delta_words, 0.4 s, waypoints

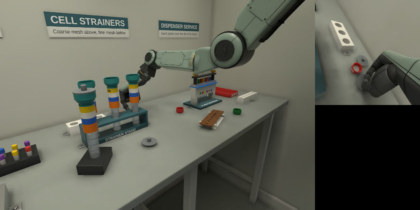R -139 291 797, 0 100 0, -96 0 28, 0, tips 20 43 147, 22 70 149, 8 53 79, -13 50 71. Base. Camera 320, -1 33 94, 100 3 0

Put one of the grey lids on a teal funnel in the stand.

R right 3 up 22 tipaway 0t501510497i502490497m500501497r500501498 B500500500
